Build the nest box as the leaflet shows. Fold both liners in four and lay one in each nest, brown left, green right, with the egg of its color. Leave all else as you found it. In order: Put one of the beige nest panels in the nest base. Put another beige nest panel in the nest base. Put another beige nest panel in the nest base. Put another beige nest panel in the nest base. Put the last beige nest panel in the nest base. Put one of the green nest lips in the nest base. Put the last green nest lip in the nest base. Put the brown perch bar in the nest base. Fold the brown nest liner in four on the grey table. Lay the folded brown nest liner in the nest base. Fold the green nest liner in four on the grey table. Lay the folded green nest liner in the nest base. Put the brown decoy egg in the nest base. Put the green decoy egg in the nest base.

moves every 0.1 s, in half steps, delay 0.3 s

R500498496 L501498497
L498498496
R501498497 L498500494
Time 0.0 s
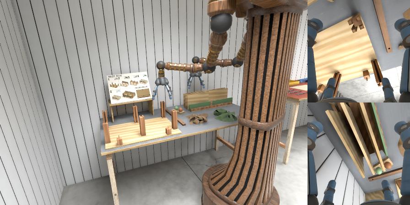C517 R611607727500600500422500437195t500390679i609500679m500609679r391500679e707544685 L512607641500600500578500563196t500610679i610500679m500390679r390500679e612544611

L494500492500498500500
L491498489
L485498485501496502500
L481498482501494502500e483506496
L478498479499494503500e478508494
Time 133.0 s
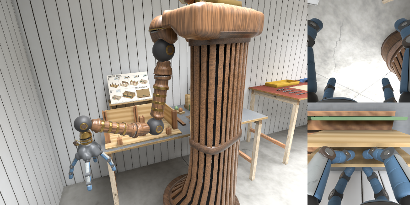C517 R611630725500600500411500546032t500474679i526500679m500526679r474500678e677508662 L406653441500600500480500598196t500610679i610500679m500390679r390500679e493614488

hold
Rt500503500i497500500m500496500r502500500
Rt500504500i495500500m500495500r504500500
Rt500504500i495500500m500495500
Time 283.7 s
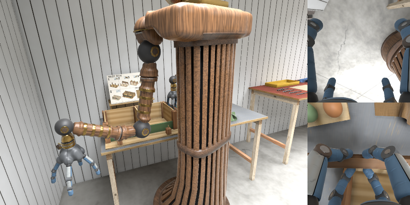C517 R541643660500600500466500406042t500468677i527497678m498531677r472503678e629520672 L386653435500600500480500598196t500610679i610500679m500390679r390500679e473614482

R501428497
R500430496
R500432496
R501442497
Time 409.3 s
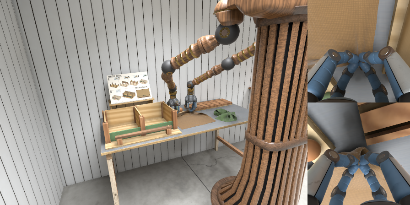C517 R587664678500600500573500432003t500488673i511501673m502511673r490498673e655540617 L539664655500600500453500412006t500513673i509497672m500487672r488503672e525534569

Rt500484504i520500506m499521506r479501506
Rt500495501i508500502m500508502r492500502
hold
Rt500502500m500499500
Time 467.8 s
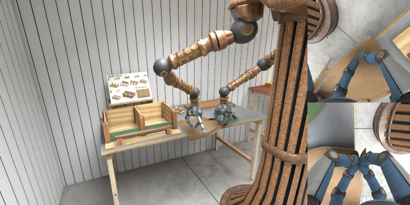C517 R636663587500600500453500412001t500488673i511500672m501509672r491498671e726546610 L571654564500600500404500472007t500513679i646500657m500487679r354500658e510527502

hold
hold
hold
Lt500501500m500498500
Lt500519506i493500505m500481506r506500505
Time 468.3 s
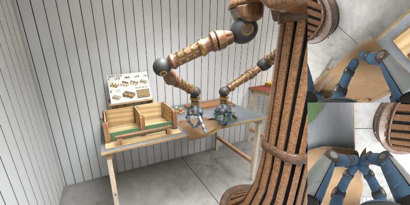C517 R636663587500600500453500412001t500488673i511500672m501509672r491498671e726546610 L571653563500600500404500472007t500513679i646500657m500487679r354500658e510526501

Lt500552510i481500514m500448510r519500514
Lt500576504i471500518m500425505r529500519
Lt500568494i472500515m500431496r529500515
Lt500545490i481500509m500450490r519500509
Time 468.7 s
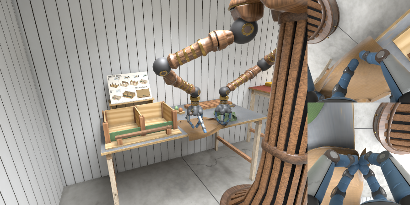C517 R636663587500600500453500412001t500488673i511500672m501509672r491498671e726546610 L571653563500600500404500472030t500525683i642500661m500476683r358500660e510526501

Lt500523493
L504498498
hold
Lt500500499m500498499
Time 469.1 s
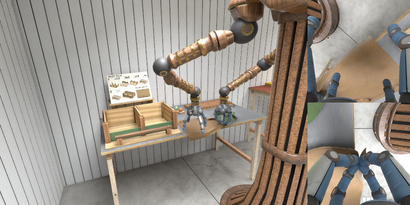C517 R636663587500600500453500412001t500488673i511500672m501509672r491498671e726546610 L571653563500600500404500472179t500601682i613500678m500403684r387500678e510526501

Lt500498500
B499500500
R503498501 L503498501 B499501500
R503498503 L503498503 B498502500
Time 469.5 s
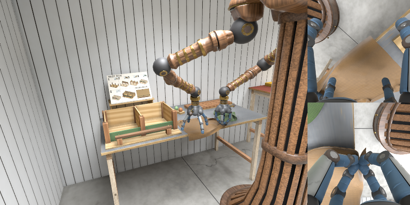C517 R636663587500600500453500412001t500488673i511500672m501509672r491498671e726546610 L571653563500600500404500472196t500611679i610500679m500391679r390500679e510526501

R505498507 L504498505 B497502500
R505500507 L503498507 B496502500
R506498508 L506498508 B496503500
R507498510 L507498510 B495503500
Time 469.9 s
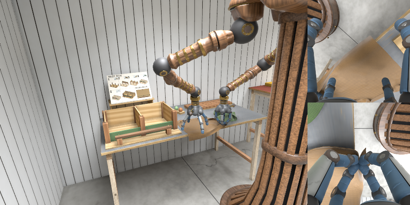C517 R636663587500600500453500412001t500488673i511500672m501509672r491498671e727545609 L571653563500600500404500472196t500610679i610500679m500390679r390500679e510526501

R505498513 L505498513 B495504500
R505500513 L507498512 B494504500
R506500515 L508498514 B493505500
R506498515 L507500517 B492505500
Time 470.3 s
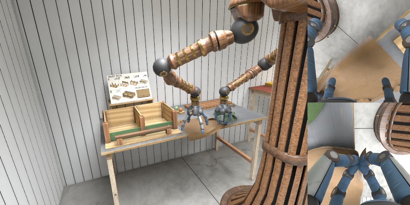C517 R636663587500600500453500412001t500488673i511500672m501509672r491498671e727545608 L571653563500600500404500472196t500610679i610500679m500390679r390500679e510526501

R509496516e498488505 L508498518 B492506500
R508498518 L510498518 B491506500
R509500522 L509498520 B491506500
R509500522 L509498522 B490507500
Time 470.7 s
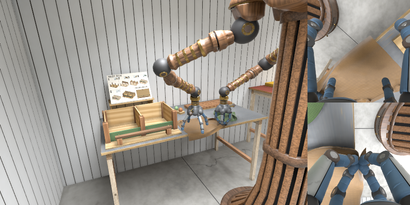C517 R636663587500600500453500412001t500488673i511500672m501509672r491498671e727544605 L571653563500600500404500472196t500610679i610500679m500390679r390500679e510527500

R510498524 L509498522 B490507500
R509498522 L509498522 B489507500
R510498524 L508498525 B489508500
R511498526 L509498527 B488508500
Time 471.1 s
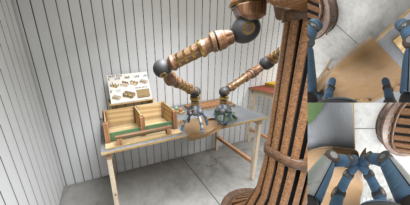C517 R636663587500600500453500412001t500488673i511500672m501509672r491498671e726542601 L571653563500600500404500472196t500610679i610500679m500390679r390500679e510528500

R509498527 L511498526 B488508500
R509498527 L512498528 B487509500
R512498528 L512498528 B487509500
R512498529 L512498528 B487509500
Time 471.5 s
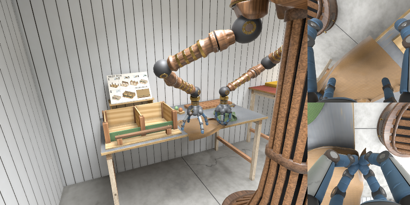C517 R636663587500600500453500412001t500488673i511500672m501509672r491498671e727540595 L571653563500600500404500472196t500610679i610500679m500390679r390500679e510529498

R511498532 L512498529 B487509500
R511498532 L513498531 B486510500
R512498529 L511498530 B486510500
R512498529 L511498530e516500532 B486509500
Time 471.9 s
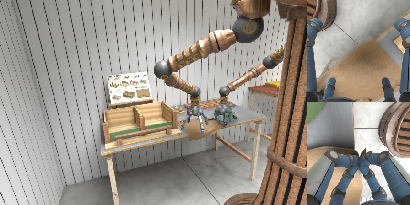C517 R636663587500600500453500412001t500488673i511500672m501509672r491498671e726539590 L571653563500600500404500472196t500610679i610500679m500390679r390500679e511530497

R510498528 L511498532 B486509500
R511500532 L511498532 B486510500
R511500532e495492504 L511498530 B486510500
R511498530 L511498530 B486510500
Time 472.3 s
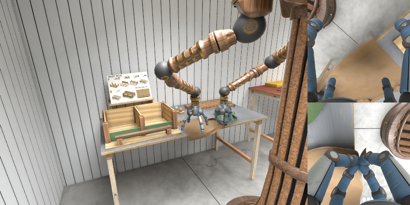C517 R636663587500600500453500412001t500488673i511500672m501509672r491498671e726538584 L571653563500600500404500472196t500610679i610500679m500390679r390500679e512531495

R512498529 L511498532 B486510500
R513498531 L512498529 B486510500
R511498532 L512498529 B486509500
R511498530 L512498529 B486509500
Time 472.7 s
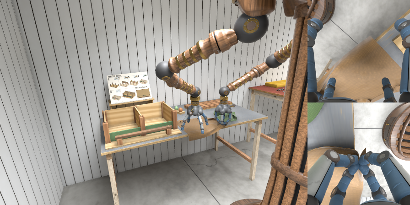C517 R636663587500600500453500412001t500488673i511500672m501509672r491498671e724537577 L571653563500600500404500472196t500610679i610500679m500390679r390500679e513531494

R511498530 L512498529 B486509500
R510498528 L510498528 B487509500
R509498527 L510498528 B487509500
R510498528 L510498528 B487509500
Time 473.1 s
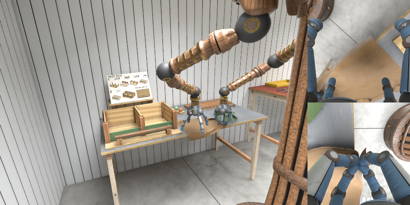C517 R636663587500600500453500412001t500488673i511500672m501509672r491498671e723536570 L572653563500600500404500472196t500610679i610500679m500390679r390500679e515532492

R512498528 L509498527 B487509500
R511498526 L508498525e520498526 B488508500
R510498524 L510498524 B489508500
R510498524e489494505 L508498525 B489508500
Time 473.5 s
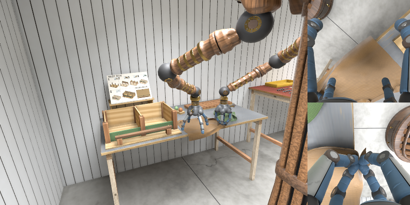C517 R636663587500600500453500412001t500488673i511500672m501509672r491498671e721536562 L572653563500600500404500472196t500610679i610500679m500390679r390500679e517533489

R508498523e486496504 L508498525 B489508500
R507498521 L508498523 B490507500
R508498518 L508496518 B490506500
R508498518 L508498518 B491506500
